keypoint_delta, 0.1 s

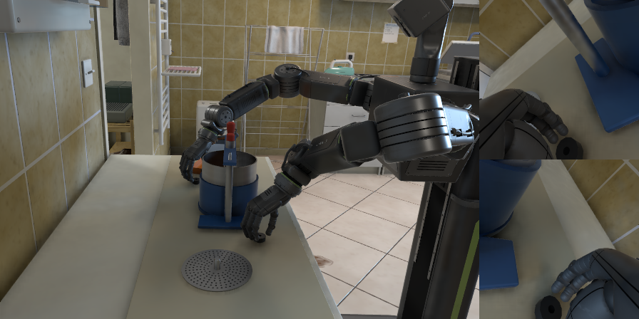R -112 441 1113, 0 100 0, -70 0 -71, 33, tips 11 17 105, 18 63 105, 3 62 104, -11 60 103, -23 62 92. L 65 442 787, 0 100 0, 96 0 27, 30, tips 13 -19 105, 18 -61 106, 3 -61 105, -11 -56 103, -23 -58 92. Base. Camera 1275, 1 32 95, 100 -4 0

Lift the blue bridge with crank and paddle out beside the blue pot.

R509463495510499505491499497t501494500i500505500m500505501r500508500l500507499 L495459504515500503486500496t499507500i500493500m500492500r500489500l500489500 B500500500
